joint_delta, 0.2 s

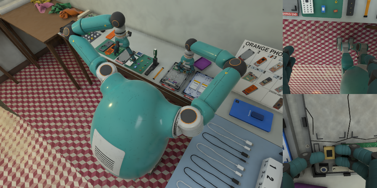R joints 126 42 -93 86 103 -77 -21, 538 -23 6, 0 0 -100, 0 100 0, 16, tips 0 -17 130, 12 16 131, -12 16 131. L joints 129 108 -57 139 -46 104 -22, 277 279 200, 0 0 -100, 0 -100 0, 126, tips 0 75 145, 12 -74 147, -12 -74 147. Torso joints 365. Base. Camera -213 -258 827, 42 38 -82, 59 -80 -6

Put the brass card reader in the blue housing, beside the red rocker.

R499500500500499501500501t500500500i500500500m500500500 B500500500
